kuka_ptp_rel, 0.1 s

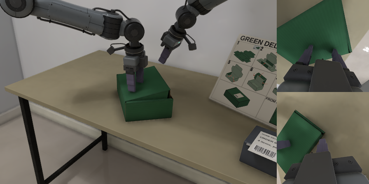R joints 45 18 -85 72 -46 -18 37, 428 25 151, 3 41 -91, 100 -5 1, 0. L joints -11 17 -48 98 -3 -75 -31, 236 48 108, 7 -3 -100, -99 -10 -6, 67. Torso joints 685. Base. Camera -539 -381 522, 79 42 -45, 48 -88 2

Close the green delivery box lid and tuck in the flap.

R: PTP_REL {A1 -0.95, A2 -0.73, A3 -0.43, A4 0.65, A5 0.79, A6 -1.50, A7 0.38}
R: GRIP(0.4)
L: PTP_REL {A1 0.12, A2 -0.13, A3 -0.02, A4 -0.12, A5 0.00, A6 0.00, A7 -0.01}
L: GRIP(67.0)
